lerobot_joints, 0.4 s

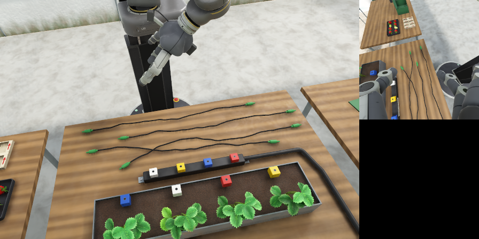R joints 27 29 48 112 -87 105 -142, 491 -73 1160, -18 -65 -74, -91 39 -12, 100, tips 0 -68 176, 30 125 157, 0 55 178, -30 125 157. Torso joints 873. Base. Camera 1091 -137 1621, -61 15 -78, 30 95 -5
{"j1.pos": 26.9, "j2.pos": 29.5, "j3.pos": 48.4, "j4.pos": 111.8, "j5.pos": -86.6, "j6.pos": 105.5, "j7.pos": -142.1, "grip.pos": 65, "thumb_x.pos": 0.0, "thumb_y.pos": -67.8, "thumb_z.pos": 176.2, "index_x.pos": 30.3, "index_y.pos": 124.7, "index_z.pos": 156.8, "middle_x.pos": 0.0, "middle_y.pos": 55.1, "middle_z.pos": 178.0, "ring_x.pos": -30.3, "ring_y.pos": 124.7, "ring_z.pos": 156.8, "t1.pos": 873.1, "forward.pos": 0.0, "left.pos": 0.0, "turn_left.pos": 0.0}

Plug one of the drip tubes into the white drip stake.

{"j1.pos": 25.3, "j2.pos": 37.2, "j3.pos": 53.6, "j4.pos": 104.9, "j5.pos": -81.5, "j6.pos": 100.3, "j7.pos": -138.4, "grip.pos": 50, "thumb_x.pos": 0.0, "thumb_y.pos": -53.0, "thumb_z.pos": 175.8, "index_x.pos": 30.3, "index_y.pos": 125.0, "index_z.pos": 156.6, "middle_x.pos": 0.0, "middle_y.pos": 45.3, "middle_z.pos": 177.0, "ring_x.pos": -30.3, "ring_y.pos": 125.0, "ring_z.pos": 156.6, "t1.pos": 873.4, "forward.pos": -0.2, "left.pos": 0.0, "turn_left.pos": 0.0}
